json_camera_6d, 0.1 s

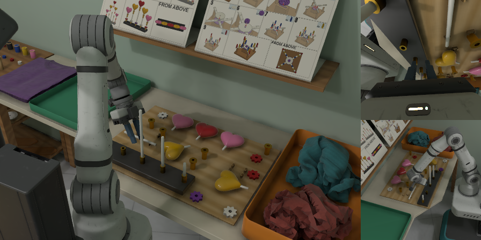R -152 64 1324, 32 93 17, 68 -36 64, 24. Base. Camera 1685, 2 -82 -57
{"arm": {"position": [-0.152, 0.064, 1.324], "rotation": [-0.657, 0.088, 0.749, 0.681, -0.357, 0.639], "gripper": 0.024}, "base": [0.000, 0.000, 0.000]}

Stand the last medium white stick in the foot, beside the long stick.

{"arm": {"position": [-0.152, 0.056, 1.340], "rotation": [-0.725, -0.049, 0.687, 0.654, -0.361, 0.665], "gripper": 0.024}, "base": [0.000, 0.000, 0.000]}
